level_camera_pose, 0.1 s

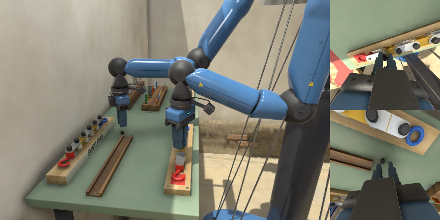R -172 404 899, 0 100 1, -39 -1 92, 21. L 49 373 673, 0 100 0, 60 -1 80, 15. Base. Camera 452, 0 36 93, 100 -1 0
R457601475500600501461499592021 L512593418500600500560499580015 B500500500

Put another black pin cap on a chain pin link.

R457602473500600500461500592021 L513594416500600500560500580000
